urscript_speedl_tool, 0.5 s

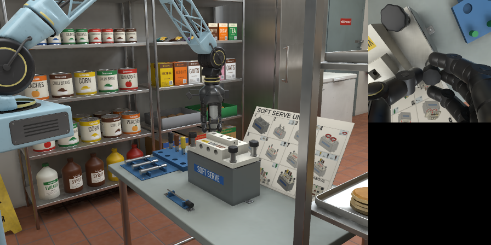R 101 327 1247, -1 100 0, -3 0 100, 24, tips 0 -22 175, 30 7 172, 0 26 178, -30 7 173. Base. Camera 527, -1 23 97, 100 3 0

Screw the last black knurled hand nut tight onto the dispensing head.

speedl(in_tool([-0.002, -0.001, 0.000, 0.00, 0.00, 1.84]), a=5)
rq_move(239)
set_thumb([0.000, 0.000, 0.000])
set_index([0.000, 0.000, 0.000])
set_middle([0.000, 0.000, 0.000])
set_ring([0.000, 0.000, 0.000])
set_base([0.000, 0.000, 0.002])
